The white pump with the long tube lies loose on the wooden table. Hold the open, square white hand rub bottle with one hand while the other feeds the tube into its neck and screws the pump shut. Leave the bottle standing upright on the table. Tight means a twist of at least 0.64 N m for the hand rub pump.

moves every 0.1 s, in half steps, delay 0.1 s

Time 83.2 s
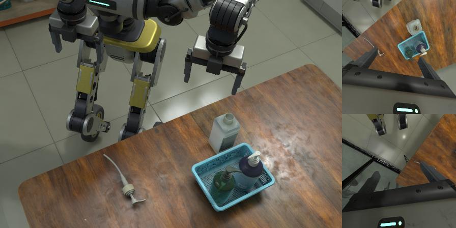C553 R450685437500600500596500473110e385643466 L536674406500600500596500473110e565635470

hold
R500494500 L500494500
R500482500e500482500 L500482500e500482500
R500464500e500464500 L500464500e500464500
R500452500e500454500 L500452500e498454500
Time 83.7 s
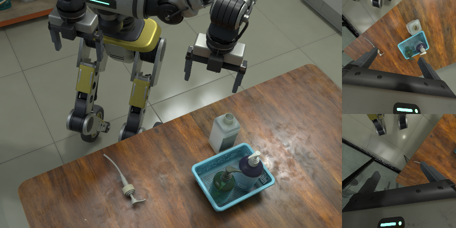C553 R450681437500600500596500473110e385639466 L536669406500600500596500473110e565631470

R500450500e502454502 L500450500e498454500
R500454500e502456500 L500454500e498456500
R500458500e500458500 L500458500e500458500
R500464500e498460498 L500464500e502460500
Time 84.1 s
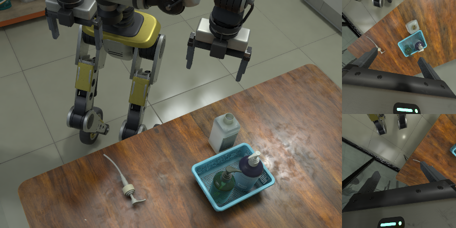C553 R450671437500600500596500473110e385629466 L536659406500600500596500473110e564621470

R500476500e498468498 L500476500e504468500
hold
hold
hold
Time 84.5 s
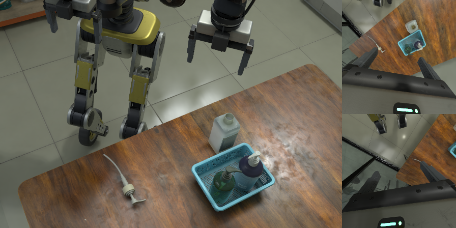C553 R450668437500600500596500473110e385625466 L536656406500600500596500473110e565618470

hold
hold
R500500500 L496508490494500504500
L494522474486500510500
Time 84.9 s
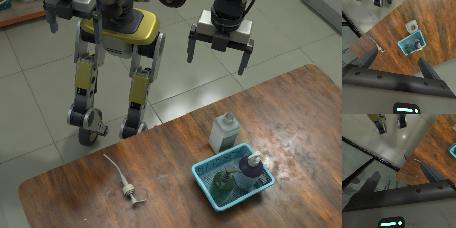C553 R449668437500600500596500473110e385625466 L536657405499600498596501473110e565618470

L489542450472500518500
L485560430460500527500
L481570416452500533500
L479574410448500535496
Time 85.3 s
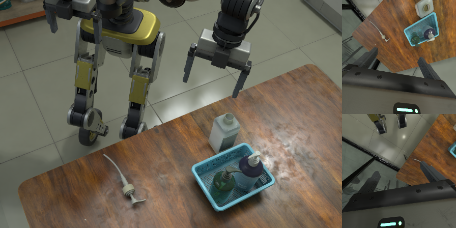C553 R449668437500600500596500473110e385625466 L533669391481594473595511471110e574630470

L483572416448502535500
L491568432454504529491
L508554472470510512500
L520540510486518494500
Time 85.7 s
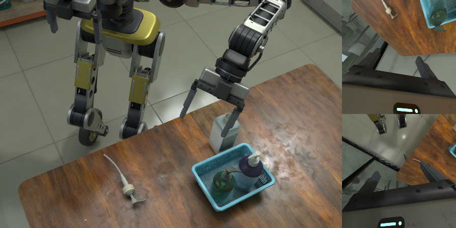C553 R450668437500600500596500473110e385625466 L532683378463577447591519463097e583655470

L535534544500526478500e498652488
L555538577514534462500e490616496
L569546601523540452500
L571552607529544452497
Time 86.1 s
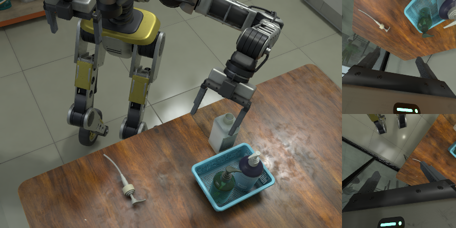C553 R450668437500600500596500473110e385625466 L542691393471587461582501443097e582681470

L567564601533546454500e504520528
L561574591535548458500e513500540
L551580577534544464500e515488542
L541582561530538472500e512484536
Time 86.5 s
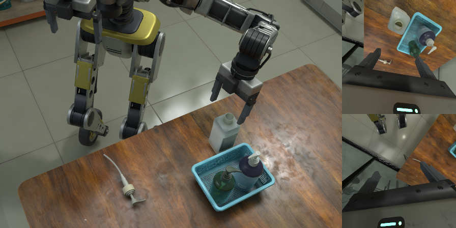C553 R450668437500600500596500473110e385625466 L554706411491599488558495418094e584684478

L529568544524528480500e510482526
L516546526514516488500e506488516
L508524512e502496510
L504510506
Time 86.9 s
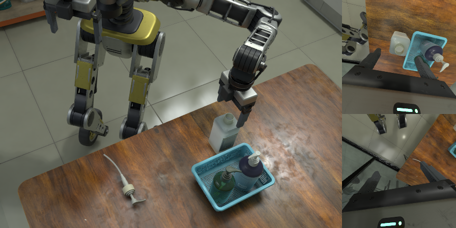C553 R449668437500600500596500473110e385625466 L559717418500600500545500411094e585682482

hold
L500500500
hold
hold
Le496514496
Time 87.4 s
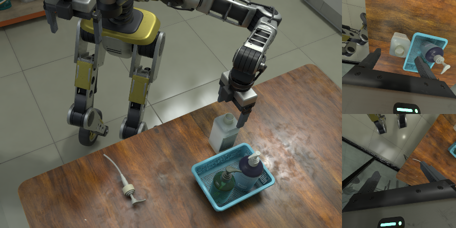C553 R450668437500600500596500473110e385625466 L559717418500600500546500411094e585682482

Le492528492
Le490532492
Le488532490
Le490526492
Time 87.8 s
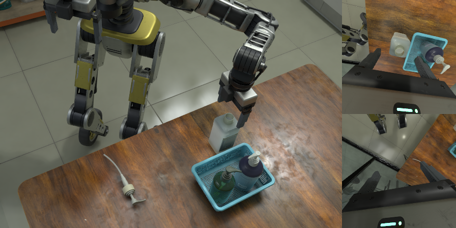C553 R450668437500600500596500473110e385625466 L559717418500600500546500411094e583689481

hold
hold
L500500500500500502500
L502506502496500510500
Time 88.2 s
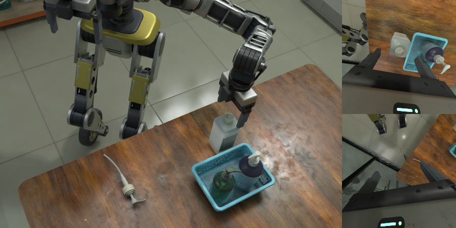C553 R449668437500600500596500473110e385625466 L559717418500600500546500411094e582690480

L504512502490500520500e494526530
L510522506480500538500e493536560
L512528508473502552500e487544580
L512532506471500556500e481544580
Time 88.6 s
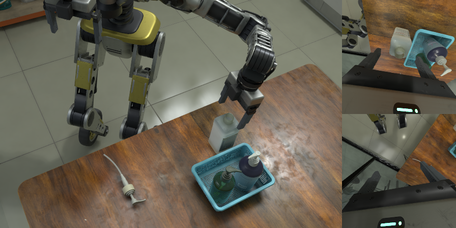C553 R449668437500600500596500473110e385625466 L561721419473595487545501411094e581698492

L508532502473498552500e475542560
L494540496480500536500e474540536
L480548488490500520500
L472548484496500508500
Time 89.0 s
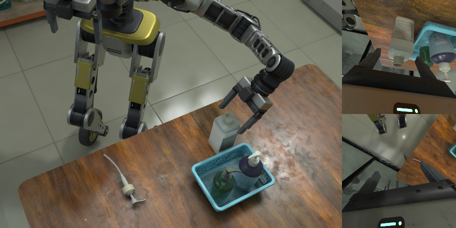C553 R450668437500600500596500473110e385625466 L560730418448581474545500411094e576706500

L474542486
L482528492
L490516496500500498460
L496506498500500498460
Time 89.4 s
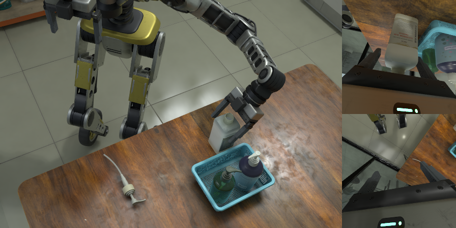C553 R450668437500600500596500473110e385625466 L555737416448581474545500411092e574709500

L498502498500500500460
L498500500500500500460
L500500500500500500490
L500500500500500500490
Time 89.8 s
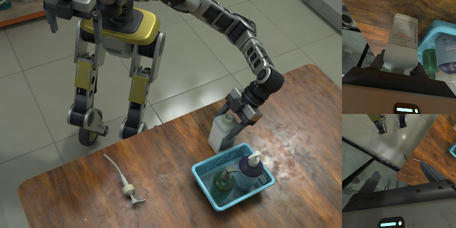C553 R450668437500600500596500473110e385625466 L555737416448581474545500411065e574709500

R500502500 L500500500500500500490
R506510500498508494500
R512522498496516488500
R520540494492530476500
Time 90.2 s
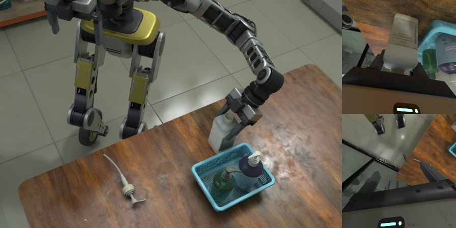C553 R451670437504600498594495467110e383626466 L555737416448581474545500411065e574709500

R528556490488544466500
R534570488489554456500 L498492500
R540578485491558448500 L494484500500502500500
R542578485495558444500 L474474500500512498500
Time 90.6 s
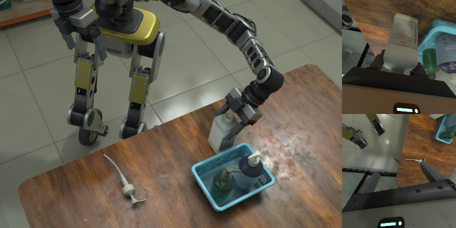C553 R458684434531594484570466437110e373634466 L555735416448581474545500410065e574708500

R542574485499554444500 L448470499500526496500
R542572485505552442500 L422476497502540494500
R540572485509548440500 L402486497502548494500
R538568488511542440500 L396494499502552496500
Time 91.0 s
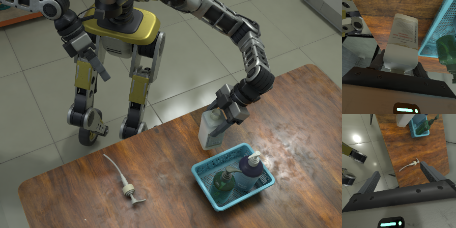C553 R467700431558575468522448417110e366647465 L539731416446583489519500402065e578704491

R538562488513536440500 L396496499500552498500
R534556486515532442500 L402500497500550500500
R530552486515526448500e492652518 L408502499500546504500
R528550486515524450500e502648532 L414504499502544506500
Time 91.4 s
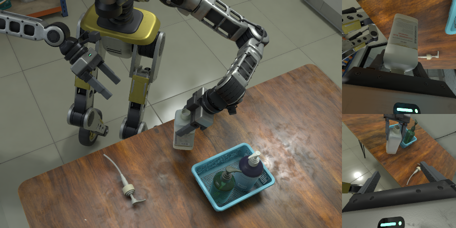C553 R474712429576551460481458411110e362677466 L518731416446584510482501402065e578697474

R532552484519522446500e515660552 L420508497502542506500
R536558482523520440500 L422512495500538506500
R536564482521516442500 L436516497500530506500
R536568482517512450500 L460522501500520504500
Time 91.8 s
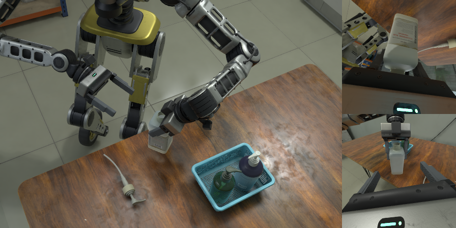C553 R482725425586523454456486411110e369710479 L502734415448581527455501411065e568703461

R530558482514508464500 L480520500500510502500
R522542488508504480500 L494514500
R512522492502502490500 L500508498
R504510496
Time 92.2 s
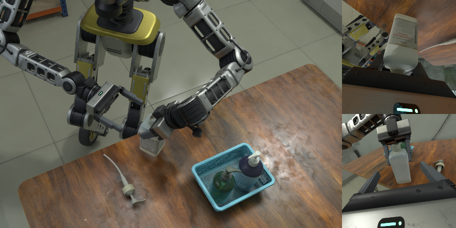C553 R487734422587510452452500412110e377721485 L499737415449581529451500413065e565706459

L500502500
hold
hold
L500502500500500500530
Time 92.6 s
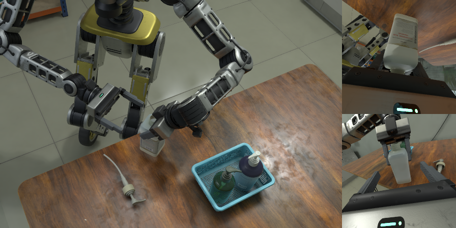C553 R487734422587510452451500413110e377721485 L499737415449581529451500413065e565706459

hold
hold
hold
L502496498
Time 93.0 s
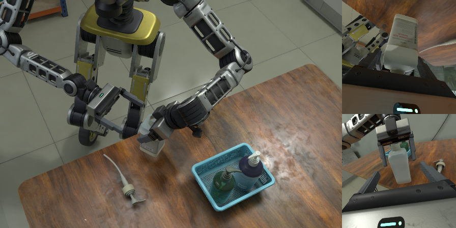C553 R487734422587510452451500413110e377721485 L499737415449581529451500413095e565706459

L508488496
L518472490
L528456484
R508500496 L530446474498502498484e508468480
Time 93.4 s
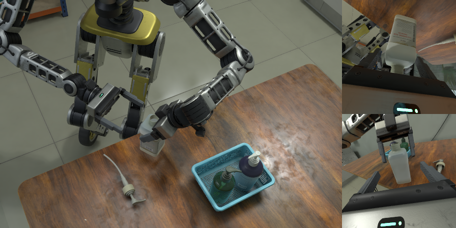C553 R487734422587510452451500413110e377721485 L503731413449581529451500413095e567703458

R520502490 L526444462494506496500e506456468
R542504477 L507458446486512492474e485462450
R564506465 L481482428478520484500e461472435
R573506461 L459508417472530476500e437482425
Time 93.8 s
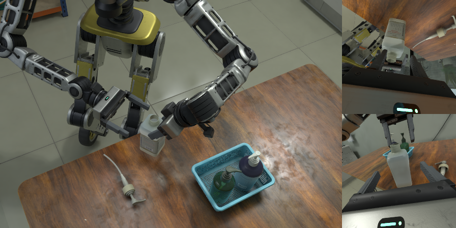C553 R495735418587510452452500413110e386722481 L504723402457587525443495418063e563695448

R570506463 L449524411466536472500e425480423
R554504471 L445542409464540468500e417484431
R532502482 L447558411466542464500
R516502492502500500460 L453568423472540466500
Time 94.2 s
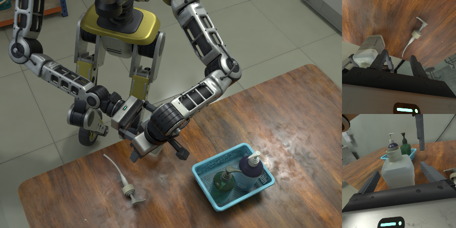C553 R507736411587510452452500412110e398720475 L493731383483598511421494439063e545692433

R506500498500500500460 L463570440478532472500
R500500500500502502460 L477560460484522480500
R498500500500502500460 L486542478490514490500
R500500500500500500460 L492524490494506496500
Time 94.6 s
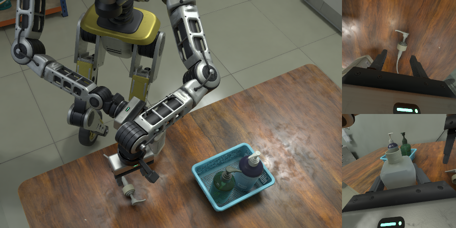C553 R508736411587510451451500413065e399720475 L487743374500600501411500455063e533693428

R500500500500500500490
R500500500500500500490
R500500500500500500490
hold
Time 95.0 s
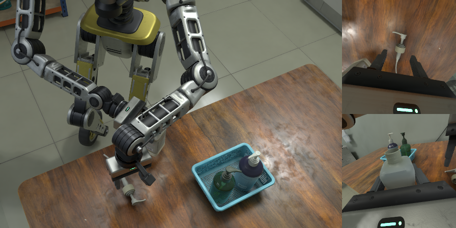C553 R508736411587510451451500413065e399720475 L487744373500600500410500455063e533694429

hold
hold
L500510500
L498524498
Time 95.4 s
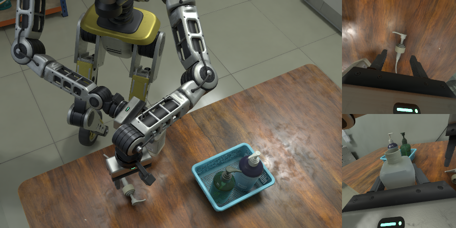C553 R508736411587510451451500413065e399720475 L487745373500600500411500455063e533694429

L496542498
L496556498
L498556498500498500500
L498548498
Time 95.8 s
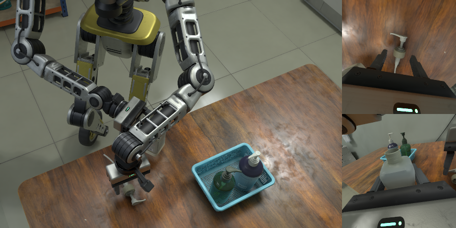C553 R508736411587510451451500413065e399720475 L486755373500600500411500455063e530698430

L498530498
L500516500500500500460
L500506500500500500460
L500502500500500500460
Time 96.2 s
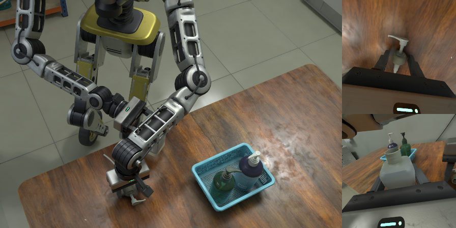C553 R508736411587510451451500413065e399720475 L486760373500600500411500454033e529699430

L500500500500500500490
L500498500500500500490
L500490500500500500490
L500478500
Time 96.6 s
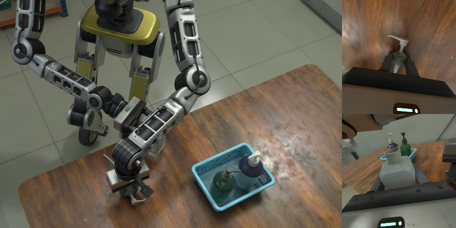C553 R508736411587510451451500413065e399720475 L486759373500600500411500455032e529699430

L500456498500492504500
L498436498500482506500
L496428498502466512500
L492430498504450518500
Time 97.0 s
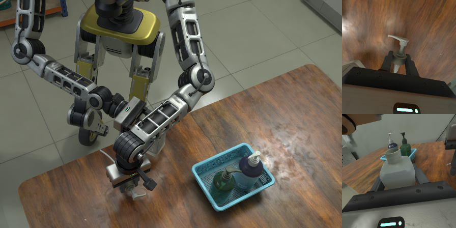C553 R508736411587510451451500413065e399720475 L486747372495600500418496443032e532696429

L494440498508436524500
L492448498512428526500
L494454500516426526500
L494456500518428526500
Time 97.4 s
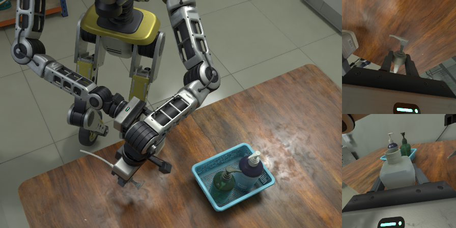C553 R508736411587510451451500413065e399720475 L484735372476597501458491410032e536696430

L494456502522428528500
L494454504524428528500
L496454504528430526500e522502510
L496456506532434526500
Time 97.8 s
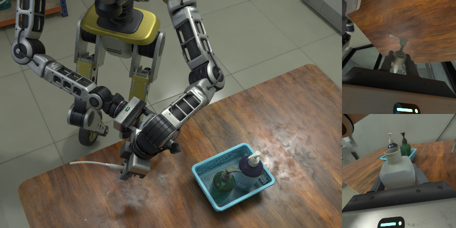C553 R508736411587510451451500413065e399720475 L483725373457590500511505401032e540697433

L498454506536436528500
L498456508538438528500
L500454510542438527500
L500454510546440527500
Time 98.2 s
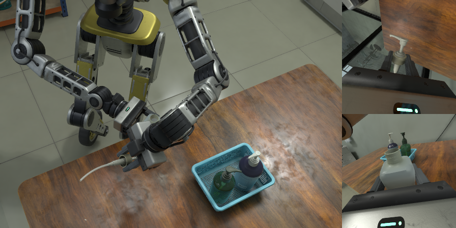C553 R508736411587510451451500413065e399720475 L483715374440580500550538422032e544699435

L502456512548444527500
L502456514550446527500
L504456516554448527500
L506456516558450527500
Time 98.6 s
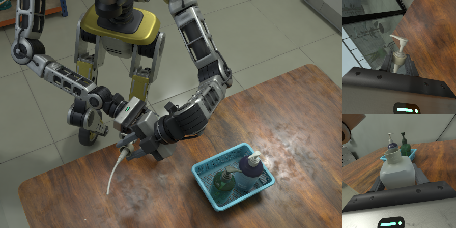C553 R508736411587510451451500413065e399720475 L483706377425566500562571467032e547701438

L506456518560454527500
L506458520560458527500
L508462522562462527500
L510462524564464527500
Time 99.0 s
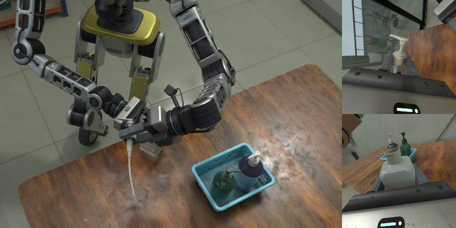C553 R508736411587510451451500413065e399720475 L485696381413549500548585522032e551704442

L512462526566468527500
L514464526570470527500
L514466528570474527500
L514468530570478527500
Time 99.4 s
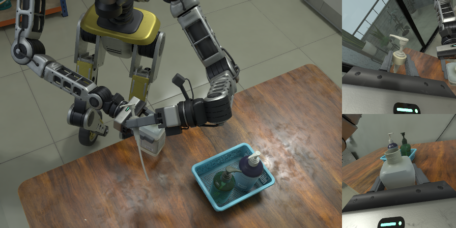C553 R508736411587510451451500413065e399720475 L488689387405531499522568570032e555707449

L516470532572482529500
L518472536574486529500
L523476542568490527500
L527480546560492523500
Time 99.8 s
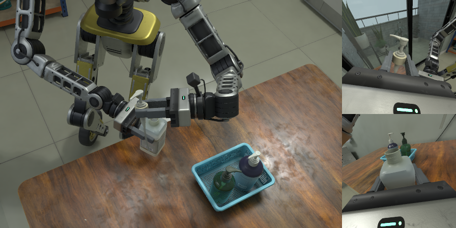C553 R508736411587510451451500413065e399720475 L492683395401511499502524597032e560711457

L533488556546496515500
L537494560528498510500
L529500550514500506500
L518502532
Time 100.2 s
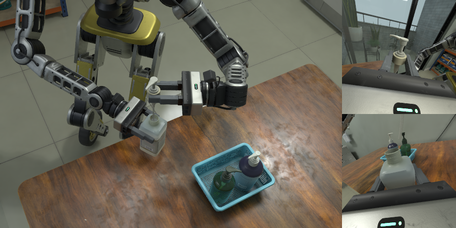C553 R508736411587510451451500413065e399720475 L499681406400502498498500600032e566713470

L508502516
hold
L500502500
hold
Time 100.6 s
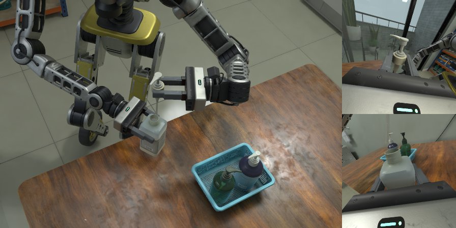C553 R508736411587510451451500413065e399720475 L500681408400502499499500600032e566713472

hold
L500500500
L498500500
L494500502
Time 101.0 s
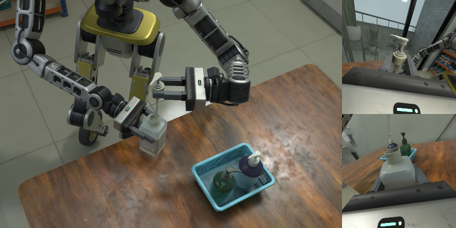C553 R508736411587510451451500413065e399720475 L500681408400502499499500600032e566714472

L488504504
L486512504
L490526506
L498542508
